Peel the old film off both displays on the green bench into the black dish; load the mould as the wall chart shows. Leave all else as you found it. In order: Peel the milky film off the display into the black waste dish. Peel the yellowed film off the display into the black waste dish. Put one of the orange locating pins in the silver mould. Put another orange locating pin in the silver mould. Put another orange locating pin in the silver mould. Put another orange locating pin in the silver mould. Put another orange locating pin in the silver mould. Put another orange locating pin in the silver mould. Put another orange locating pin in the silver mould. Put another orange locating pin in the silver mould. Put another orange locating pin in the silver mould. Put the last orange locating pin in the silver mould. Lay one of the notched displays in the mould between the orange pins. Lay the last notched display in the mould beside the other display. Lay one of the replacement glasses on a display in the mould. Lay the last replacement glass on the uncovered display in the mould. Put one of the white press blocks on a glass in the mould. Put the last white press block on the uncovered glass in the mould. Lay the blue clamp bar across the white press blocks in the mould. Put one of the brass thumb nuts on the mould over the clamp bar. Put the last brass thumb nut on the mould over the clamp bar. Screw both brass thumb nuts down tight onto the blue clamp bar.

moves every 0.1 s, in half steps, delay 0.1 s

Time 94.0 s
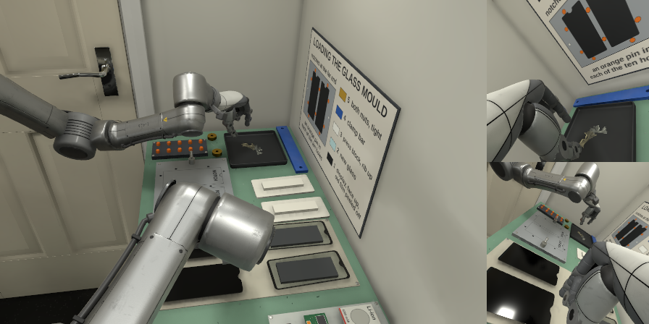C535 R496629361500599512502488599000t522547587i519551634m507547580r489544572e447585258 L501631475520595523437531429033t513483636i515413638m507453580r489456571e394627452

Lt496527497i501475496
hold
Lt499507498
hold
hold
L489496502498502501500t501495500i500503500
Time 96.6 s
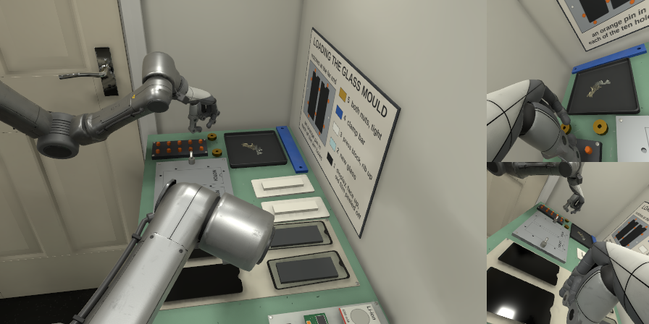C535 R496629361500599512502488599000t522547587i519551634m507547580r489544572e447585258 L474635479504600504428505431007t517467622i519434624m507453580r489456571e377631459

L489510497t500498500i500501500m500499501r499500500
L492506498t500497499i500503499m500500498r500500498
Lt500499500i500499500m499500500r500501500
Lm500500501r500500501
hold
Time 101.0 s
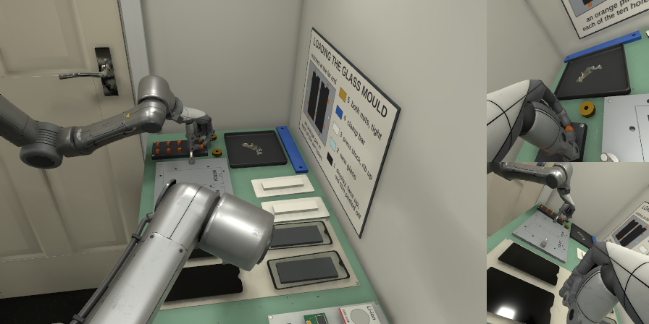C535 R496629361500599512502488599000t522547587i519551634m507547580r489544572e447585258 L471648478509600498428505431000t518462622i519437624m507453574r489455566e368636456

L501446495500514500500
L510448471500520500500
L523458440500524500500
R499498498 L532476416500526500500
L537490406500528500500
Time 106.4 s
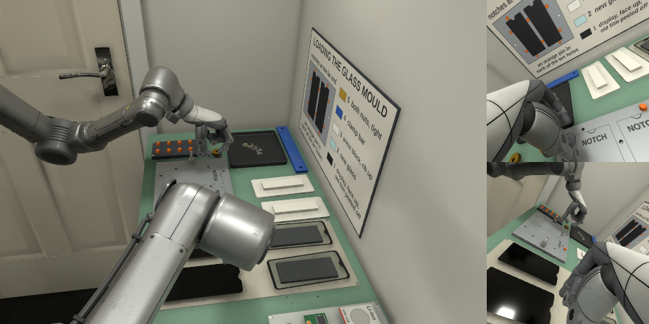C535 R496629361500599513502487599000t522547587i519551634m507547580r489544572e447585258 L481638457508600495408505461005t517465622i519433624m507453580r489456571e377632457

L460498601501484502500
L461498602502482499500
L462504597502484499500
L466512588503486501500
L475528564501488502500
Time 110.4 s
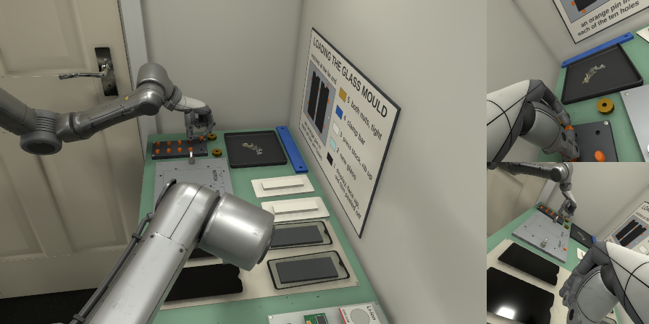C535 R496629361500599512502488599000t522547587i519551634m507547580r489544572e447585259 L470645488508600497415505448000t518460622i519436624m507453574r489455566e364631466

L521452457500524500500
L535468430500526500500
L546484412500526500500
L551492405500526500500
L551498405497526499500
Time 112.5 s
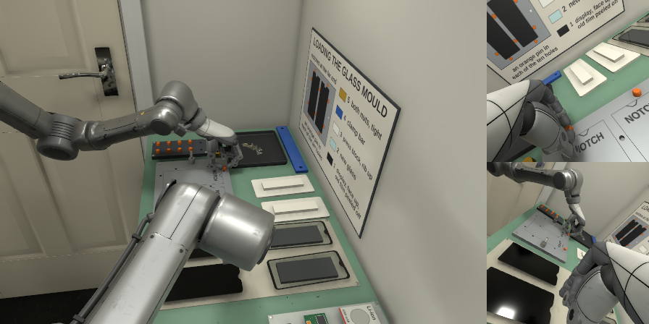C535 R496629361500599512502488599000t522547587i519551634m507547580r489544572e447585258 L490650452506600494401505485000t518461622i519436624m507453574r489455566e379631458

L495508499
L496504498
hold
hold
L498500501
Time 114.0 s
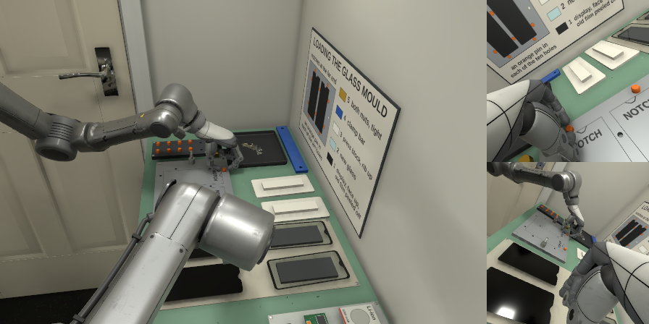C535 R496629361500599512502488599000t522547587i519551634m507547580r489544572e448585258 L489651452506600494401505485005t517464622i518432624m507453574r489455566e378632457

L497484499
L497468499500496500500t500501500i500501500m500500501r500500501
L497448502500484500500m500500502r500501503
L490434506500474500500m500501504r500501504
L472448523500468500500
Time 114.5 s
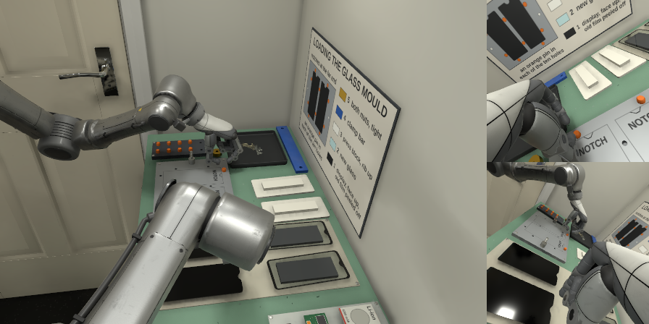C535 R496629361500599512502488599000t522547587i519551634m507547580r489544572e447585258 L488642453507600494403505475006t517465622i518433624m507453577r489456569e381631457

L451470543500464500500m500500502r500500502
L438488556500464500500m500499502
L432496561500464500500
L428500563501464502500
L430502562501466502500
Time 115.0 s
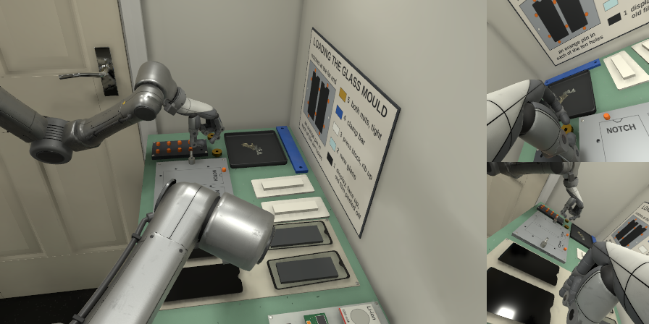C535 R496629361500599512502488599000t522547587i519551634m507547580r489544572e447585258 L473638467509600496417505445006t517465622i518433624m507453580r489456571e372634457

L439510555501470502500
L453524542501474502500
L470544525501484502500
L487554510e471510494
L495546503
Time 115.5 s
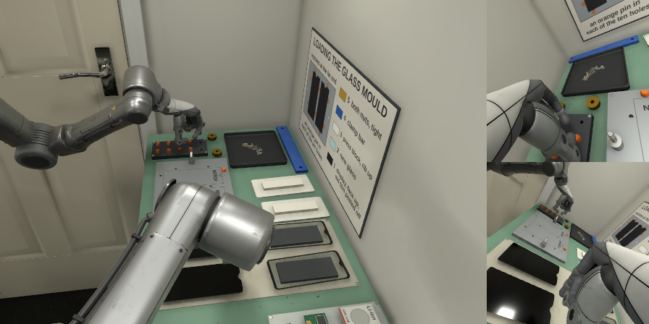C535 R496629361500599512502488599000t522547587i519551634m507547580r489544572e447585259 L464646477509600498428505431006t517465622i518433624m507453580r489456571e362637455

L497532499
L499520498
L497516499
hold
L497504499
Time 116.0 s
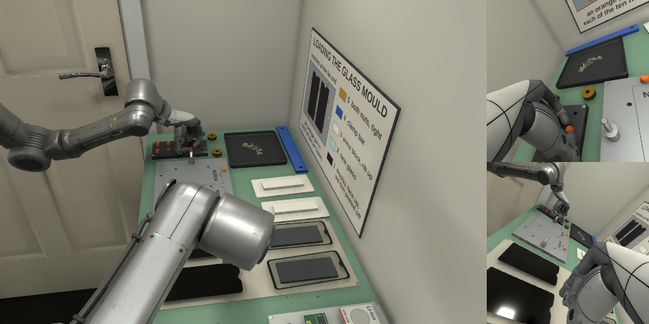C535 R496629361500599512502488599000t522547587i519551634m507547580r489544572e448585259 L463652477509600499428505431006t517465622i518433623m507453580r489456571e360638454

hold
Lt500497500i501503499m500500499r500500499
Li501504499m500500496r500500497
hold
Lt500498500m500500497r500500497
Lt500498500i500502500m500500497r500500497
Lm500500497r500500497
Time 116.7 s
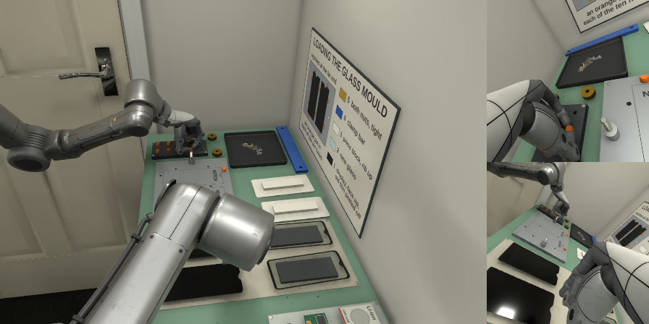C535 R496629361500599512502488599000t522547587i519551634m507547580r489544572e448585259 L463652477509600499428505431002t518463621i519437623m507453575r489456567e360638454

Lt500498500m500500497r500499497
Lt500497500
Lt500498500r500499499
L498498501t500498500
L498494501
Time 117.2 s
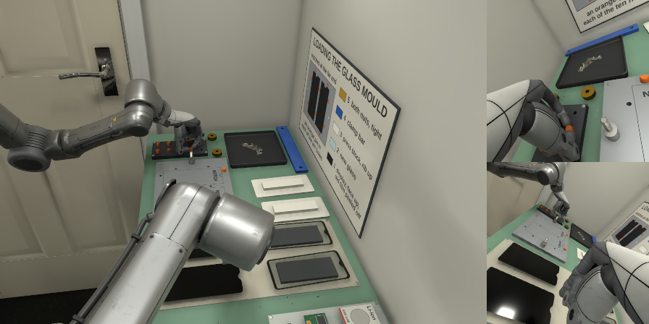C535 R496629361500599512502488599000t522547587i519551634m507547580r489544572e448585259 L463652477509600499428505431001t518462621i519438623m507453572r489455564e360638454

L500490500m500500501r500500501
L499488498
Lr500500502
Lm500500501
Lt500499500
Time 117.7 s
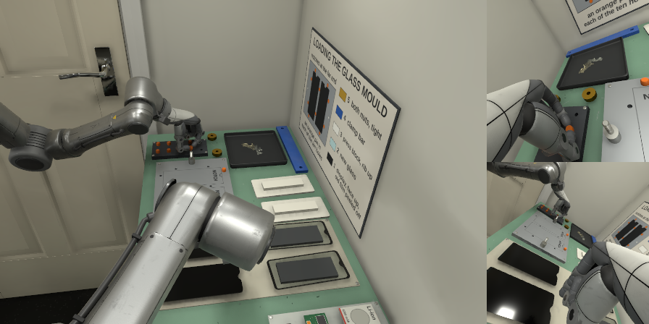C535 R496629361500599512502488599000t522547587i519551634m507547580r489544572e448585259 L463650477509600499428505431001t518462622i519437623m507453573r489455565e361638455

Lm500500501
L497496499
L497488499m500500501r500501501
L497476499500502500500
L499458498500510500500
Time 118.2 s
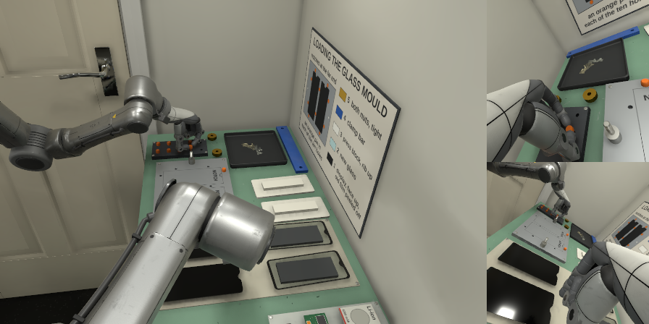C535 R496629361500599512502488599000t522547587i519551634m507547580r489544572e448585259 L463648477508600499427505431001t518462622i519437623m507453574r489456566e361638455

L501446495500518500500
L508448474500528500500
L516460449500534500500
L525478425500536500500
L529490411500536500500
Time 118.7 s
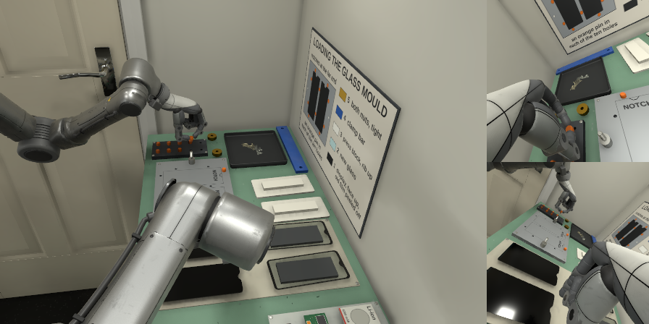C535 R496629361500599512502488599000t522547587i519551634m507547580r489544572e448585259 L466638470508600497414505449001t518462622i519437623m507453574r489456567e364635460

L530496406497536499500
L532498404497536499500
L531500407499536498500
L531498407500536500500
L530498406498536501500t500498500
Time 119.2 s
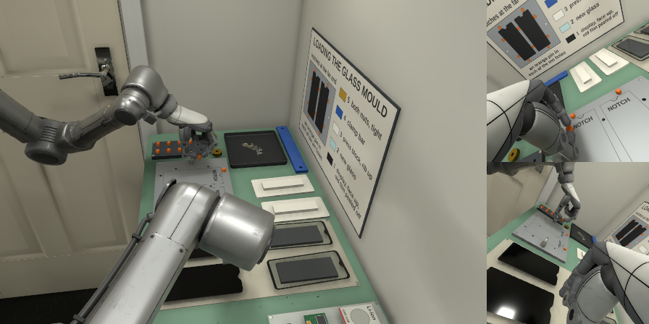C535 R496629361500599512502488599000t522547587i519551634m507547580r489544572e448585259 L475638443506600495402505482001t518462622i519437623m507453574r489456567e373634456

L532498404497536499500t500498500
L532500404499536498500
L531500407499534498500t500498499i500502499
L526508422497530499500t500498499
L520520439497524499500
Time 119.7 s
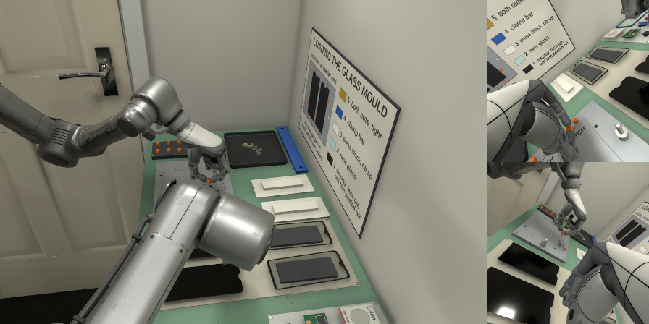C535 R496629361500599512502488599000t522547587i519551634m507547580r489544572e448585259 L483638419504600493401505514001t518462622i519437623m507453574r489456567e384632451

L510536466500514500500
L504546486
L498540497
L497526499
L497512499
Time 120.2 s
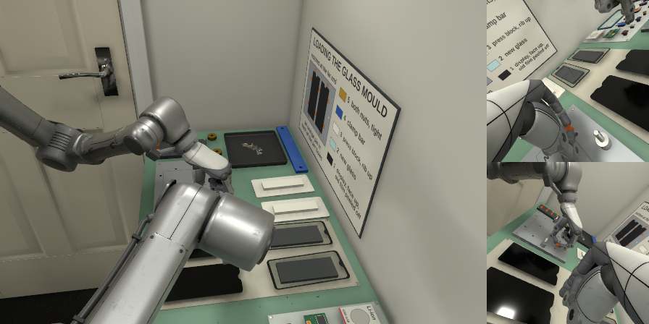C535 R496629361500599512502488599000t522547587i519551634m507547580r489544572e447585258 L485648414503600493402505520001t518462622i519437623m507453574r489456567e383634449

hold
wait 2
L498500501
L500504500
L500508500
L498508501
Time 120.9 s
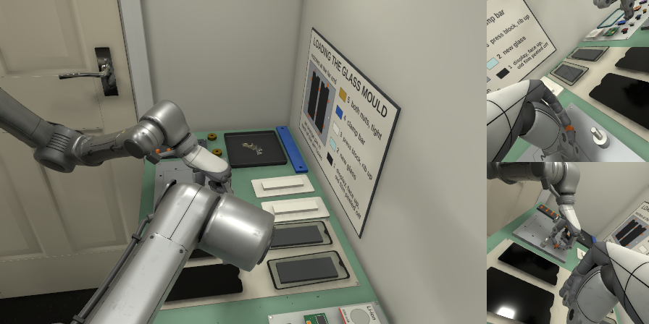C535 R496629361500599512502488599000t522547587i519551634m507547580r489544572e447585258 L485649414504600492402505520001t518462622i519437623m507453574r489456567e382634449

L498508501
L498508501
hold
L497500499
Lt499498500
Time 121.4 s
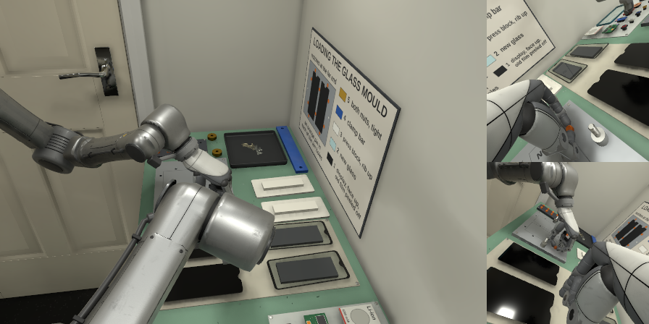C535 R496629361500599512502488599000t522547587i519551634m507547580r489544572e448585258 L485651414503600493402505520001t518462622i519437623m507453574r489456567e381635448

Lt499498500
Lt499499500i500502500
Li500501500
Lt500500499i500500499
Lt500501500i500499500
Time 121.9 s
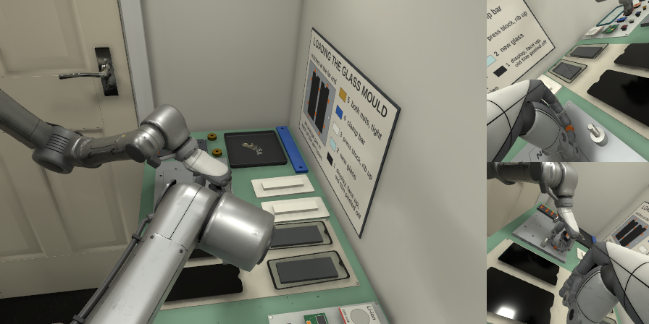C535 R496629361500599512502488599000t522547587i519551634m507547580r489544572e448585258 L485651414504600493402505520001t518462622i519437624m507453574r489456567e381635448

Lt500501500i500499500
Lt500502500i500499500
hold
Lt500501500i500499500
L498494501i500499500m500500502r500500502
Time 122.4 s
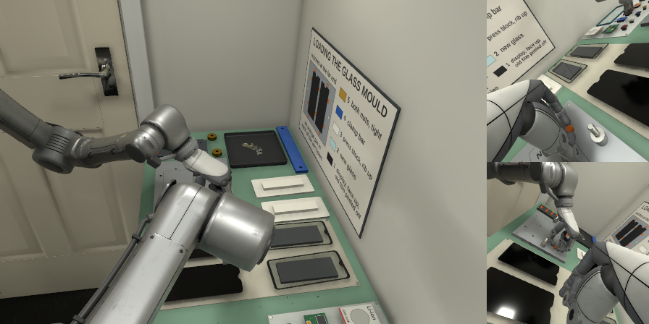C535 R496629361500599512502488599000t522547587i519551634m507547580r489544572e448585258 L485651414504600493402505520004t517464622i519436623m507453574r489456567e381635448

L498480501499498498500r500500503
L498462501499494498500i500499500m500500502
L494442510500482500500t500501500m500500502r500501502
L489430528500470500500m499500502r500501502
L477450560500464500500m499500502
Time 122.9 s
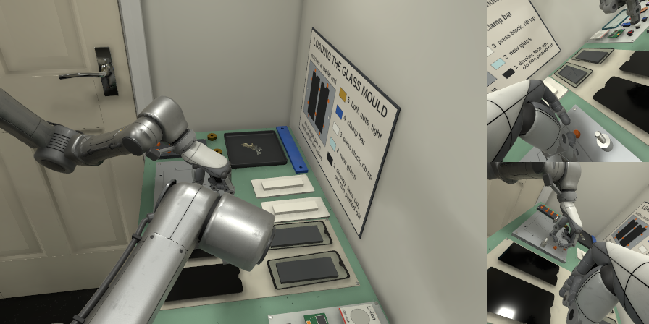C535 R496629361500599512502488599000t522547587i519551634m507547580r489544572e448585258 L484642416505600492401506511005t517465622i519434623m507453577r489457570e384634448

L468478591501464502500m500500502
L464496607501464502500m500500502
L463500610500464500500
L461500611500462500500
L460498610501462502500e463498529
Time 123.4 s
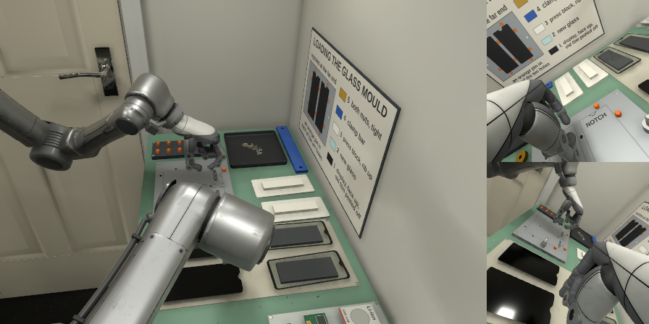C535 R496629361500599512502488599000t522547587i519551634m507547580r489544572e447585258 L477638441507600494403506478005t517465622i519434623m507453580r489457571e374635453

L462498609501464502500
L463500610503464501500
L463500610503462501500
L462500609503462501500
L465502602500464500500
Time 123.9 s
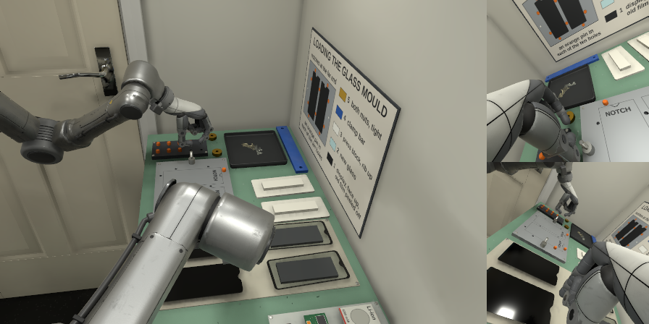C535 R496629361500599512502488599000t522547587i519551634m507547580r489544572e447585258 L467638470508600496416505446005t517465622i519434623m507453580r489457571e366635459

L468512591500466500500
L478534562503478501500
L490554529
L495554508
L497540499
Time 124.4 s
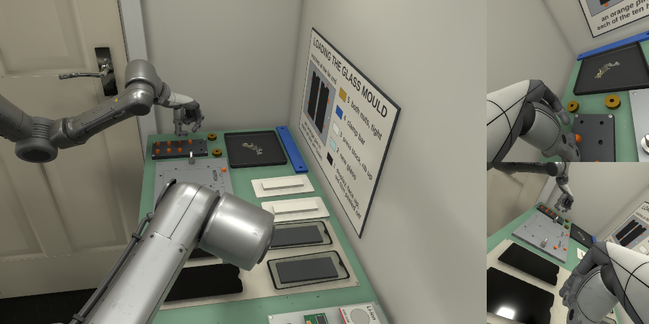C535 R496629361500599512502488599000t522547587i519551634m507547580r489544572e447585259 L462646487508600498428505431005t517465622i519434623m507453580r489457571e360636459

L499526498
L499520498
hold
hold
Lt500499500i500502499
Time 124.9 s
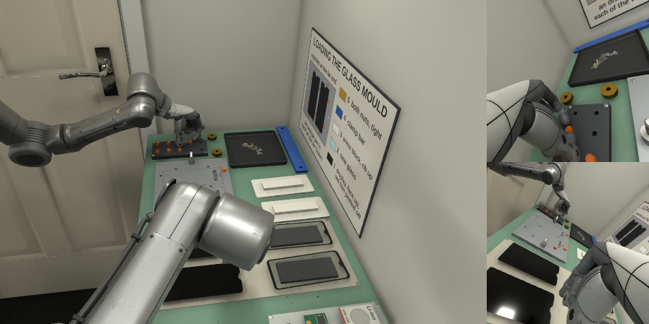C535 R496629361500599512502488599000t522547587i519551634m507547580r489544572e448585259 L462652487509600499428505431005t517465621i519434623m507453580r489457571e359637458

Lt500498500i500503499m500500497r500499497
Li500503499r500500497
Lt500498500m500500496r500500497
Lt500498500i500502500m500500497r500500497
Lt500498500m500500497r500500497
Lt500498500m500500497r500499497
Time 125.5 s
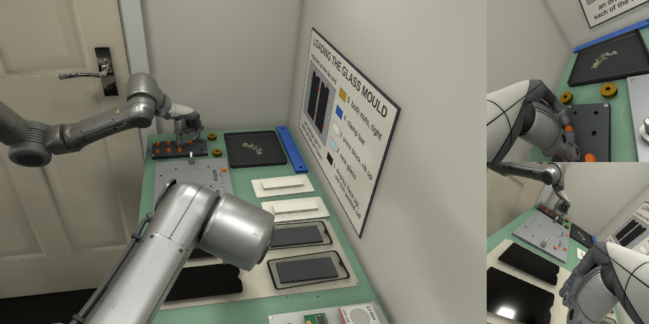C535 R496629361500599512502488599000t522547587i519551634m507547580r489544572e448585259 L462652487508600499428505431002t518463621i519437622m507453575r489456567e359637458

L499498498t500498500
Lt500498500i500502500m500499498r500499498
Lt500498500r500499499
Lt500498500
Lt500497500
Li501503499
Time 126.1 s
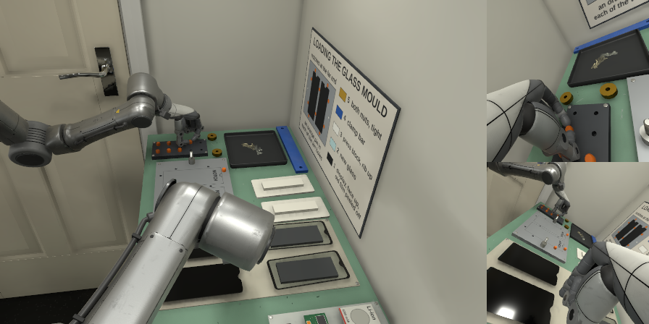C535 R496629361500599512502488599000t522547587i519551634m507547580r489544572e448585259 L462652487509600499428505431001t518462622i519437623m507452572r489455563e359637458

L497502499
hold
L497504499
hold
hold
L498498501
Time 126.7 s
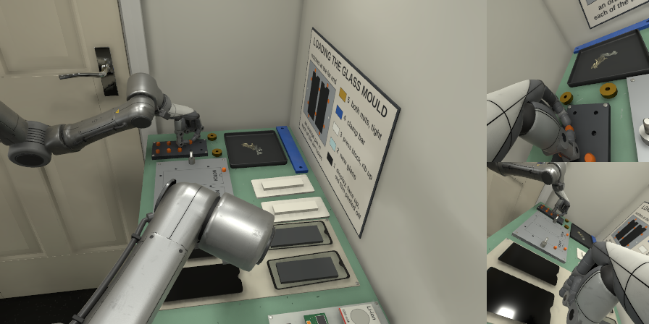C535 R496629361500599512502488599000t522547587i519551634m507547580r489544572e448585259 L462652487509600499428506431000t518462621i519438623m507452572r489455563e359637458

L498494501
L497492499i500502499m500500501r500500501
L499488498t500498499
Lm500500502
Lt500499500r500501501
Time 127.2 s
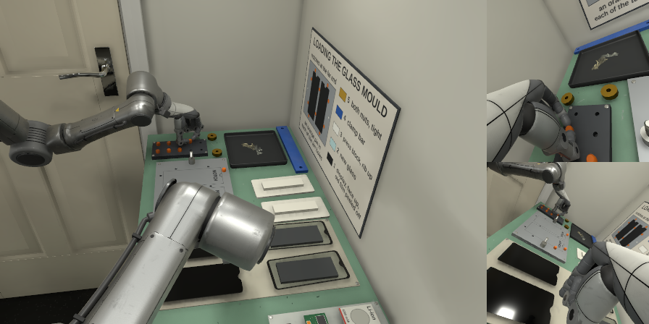C535 R496629361500599512502488599000t522547587i519551634m507547580r489544572e448585259 L462650487509600499428505431001t518462622i519437623m507452573r489455564e359637458

L497498499
Lr500500501
L497496499i500502500r500500501
L499488498t500498499m500500501
L499476498500502500500
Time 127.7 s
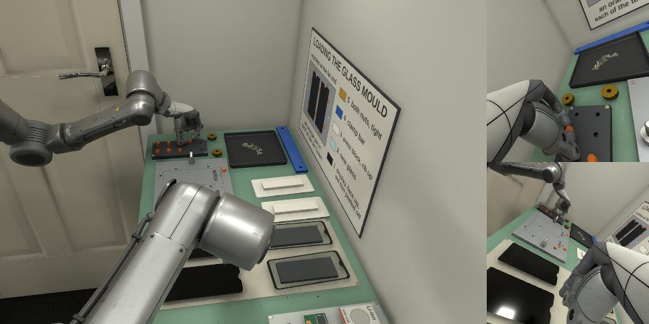C535 R496629361500599512502488599000t522547587i519551634m507547580r489544572e448585259 L462649487508600499428505431001t518462622i519437624m507452574r489456566e359636458

L499454498500508500500
L501440490500516500500
L514446461499524498500
L527464428500530500500
L535484405498532501500
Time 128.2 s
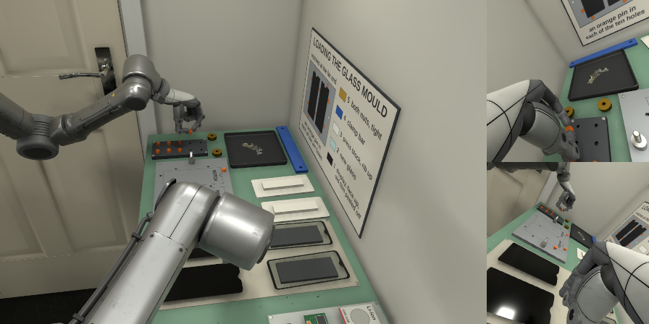C535 R496629361500599512502488599000t522547587i519551634m507547580r489544572e447585259 L465638479508600498417506444001t518462622i519437624m507452574r489456566e364634462

L538494396498530501500
L538498396500530500500
L538498396499530498500
L537498397497530499500
L538498399497530499500
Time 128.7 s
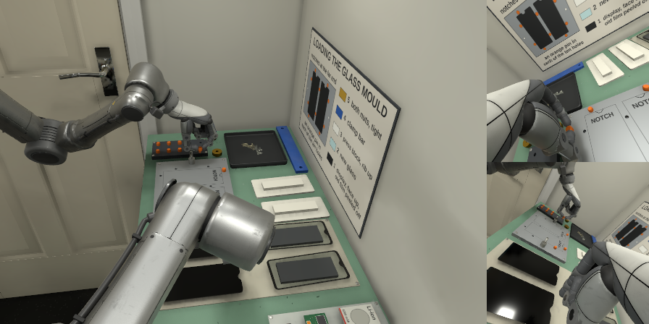C535 R496629361500599512502488599000t522547587i519551634m507547580r489544572e448585259 L475638452507600495405505469001t518462622i519437624m507452574r489456566e373634456

L534506408500528500500e536496483
L529516423500524500500
L516534453499514498500
L505550481
L499544498
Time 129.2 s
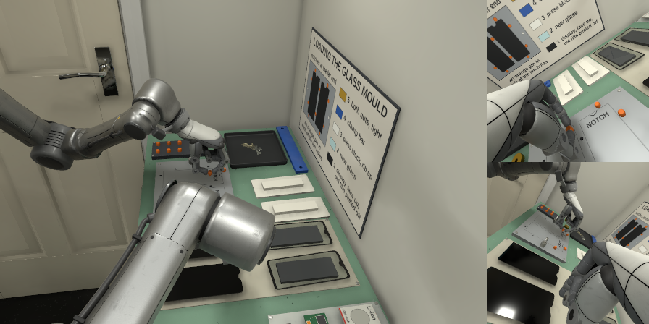C535 R496629361500599512502488599000t522547587i519551634m507547580r489544572e447585259 L481645435506600494401505485001t518462622i519437624m507452574r489456566e377635451

L498528501
hold
hold
hold
L498502501
L501504502
